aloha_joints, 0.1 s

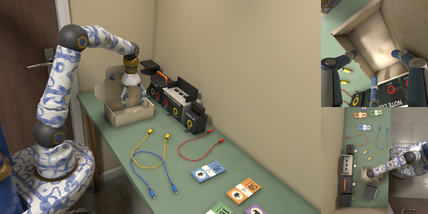R joints -2 19 1 98 -1 63 -5, 506 19 100, -1 0 -100, 99 14 -1, 89, tips 0 -53 147, 45 27 147, -46 26 147. Torso joints 402. Base. Camera -314 -730 745, 70 49 -52, 60 -80 6
[-0.031, 0.333, 0.018, 1.718, -0.010, 1.099, -0.089, 0.63, 0.000, -0.053, 0.147, 0.045, 0.027, 0.147, -0.046, 0.026, 0.147, 0.402, 0.000, 0.000, 0.000]

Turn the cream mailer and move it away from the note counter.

[-0.024, 0.339, 0.017, 1.753, -0.009, 1.057, -0.099, 0.63, 0.000, -0.053, 0.147, 0.046, 0.027, 0.147, -0.046, 0.026, 0.147, 0.402, 0.000, 0.000, 0.000]
